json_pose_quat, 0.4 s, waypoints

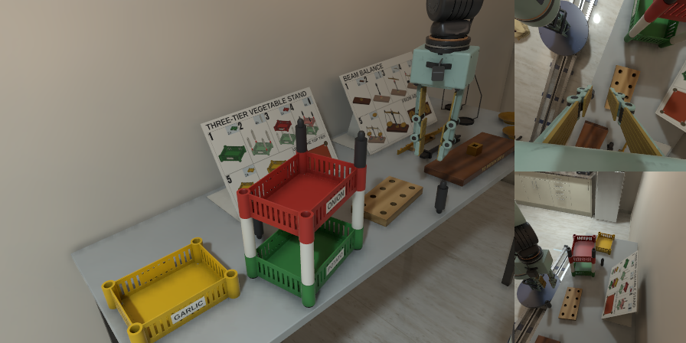R 482 -278 218, 1 2 -100, 98 22 1, 42. Base. Camera 21 591 683, 71 -51 -48, -62 -78 -9
{"arm": {"position": [0.482, -0.278, 0.218], "rotation": [0.006, -0.624, -0.781, -0.011], "gripper": 0.042}, "base": [0.000, 0.000, 0.000]}

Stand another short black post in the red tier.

{"arm": {"position": [0.468, -0.336, 0.140], "rotation": [-0.001, -0.625, -0.781, -0.001]}}
